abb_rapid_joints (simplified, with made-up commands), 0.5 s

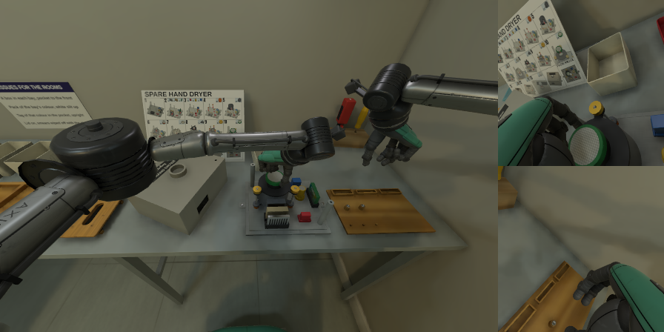R joints 127 61 -117 109 72 -106 121, 482 -360 197, 0 0 -100, 15 -99 0, 34, tips 15 22 124, 23 71 125, 7 72 126, -10 40 66, -21 39 60. L joints 96 -1 -92 83 54 -103 111, 500 -96 125, 1 1 -100, -87 -50 -1, 33, tips 15 -15 124, 15 -83 125, 6 -45 63, -10 -43 56, -22 -42 51. Torso joints 243. Base. Camera 144 -3 482, 75 -3 -66, -3 -100 0
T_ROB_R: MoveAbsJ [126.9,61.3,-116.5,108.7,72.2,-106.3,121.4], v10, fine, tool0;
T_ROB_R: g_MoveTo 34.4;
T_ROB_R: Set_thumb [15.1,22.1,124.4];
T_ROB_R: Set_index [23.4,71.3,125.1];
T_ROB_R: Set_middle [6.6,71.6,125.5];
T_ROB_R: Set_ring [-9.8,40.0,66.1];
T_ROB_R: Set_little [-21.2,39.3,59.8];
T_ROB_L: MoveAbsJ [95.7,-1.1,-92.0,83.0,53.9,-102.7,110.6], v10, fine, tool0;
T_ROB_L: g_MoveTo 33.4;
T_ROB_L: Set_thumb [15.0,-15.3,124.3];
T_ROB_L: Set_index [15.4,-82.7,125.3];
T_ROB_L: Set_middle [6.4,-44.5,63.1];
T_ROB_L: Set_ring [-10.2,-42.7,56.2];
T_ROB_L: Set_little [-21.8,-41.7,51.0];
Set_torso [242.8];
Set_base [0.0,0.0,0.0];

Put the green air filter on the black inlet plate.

T_ROB_R: g_MoveTo 34.7;
T_ROB_R: Set_thumb [15.4,21.8,124.5];
T_ROB_R: Set_index [23.4,71.4,125.1];
T_ROB_R: Set_middle [6.6,71.5,125.6];
T_ROB_R: Set_ring [-9.8,40.0,65.7];
T_ROB_R: Set_little [-20.9,39.3,59.8];
T_ROB_L: MoveAbsJ [94.7,-1.3,-92.8,82.6,53.1,-102.0,111.0], v30, fine, tool0;
T_ROB_L: g_MoveTo 18.3;
T_ROB_L: Set_thumb [15.8,-30.2,122.3];
T_ROB_L: Set_index [15.8,-68.1,123.5];
T_ROB_L: Set_middle [6.4,-44.6,63.0];
T_ROB_L: Set_ring [-10.5,-42.2,55.6];
T_ROB_L: Set_little [-21.2,-40.9,51.2];
Set_base [0.1,0.0,0.0];
